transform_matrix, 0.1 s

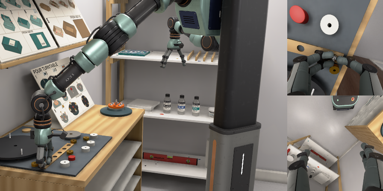R 594 -180 227, 0 0 -100, 0 100 0, 126, tips 0 -75 146, 12 74 147, -12 74 147. L 53 738 11, 1 0 -100, -85 52 -1, 6, tips 0 12 129, 12 -11 130, -12 -10 130. Base. Camera -1189 1091 595, 83 -50 -25, -51 -86 3
right matrix: -1.000 -0.001 -0.002 0.594 -0.001 1.000 -0.002 -0.180 0.002 -0.002 -1.000 0.227; gripper: 0.126; thumb: 0.000 -0.075 0.146; index: 0.012 0.074 0.147; middle: -0.012 0.074 0.147
left matrix: -0.519 -0.855 0.006 0.053 -0.855 0.519 -0.004 0.738 0.000 -0.007 -1.000 0.011; gripper: 0.006; thumb: 0.000 0.012 0.129; index: 0.012 -0.011 0.130; middle: -0.012 -0.010 0.130
base: 0.000 0.000 0.000

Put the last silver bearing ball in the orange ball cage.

right matrix: -1.000 -0.001 -0.001 0.594 -0.001 1.000 -0.002 -0.180 0.001 -0.002 -1.000 0.227
left matrix: -0.516 -0.857 -0.009 0.054 -0.857 0.516 -0.004 0.738 0.008 0.005 -1.000 0.027; gripper: 0.000; thumb: 0.000 0.010 0.128; index: 0.012 -0.008 0.129; middle: -0.012 -0.008 0.130
